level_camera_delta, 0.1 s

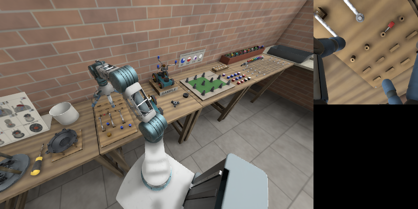R -356 570 581, 0 100 0, -51 0 86, 100, tips 0 -59 157, 124 0 138, 0 60 157, -124 0 138. Base. Head -54 46. Camera 1560, 0 72 69, 100 0 0

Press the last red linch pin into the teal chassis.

R452515478500500501501t500500500i500500500m500500500r500500500
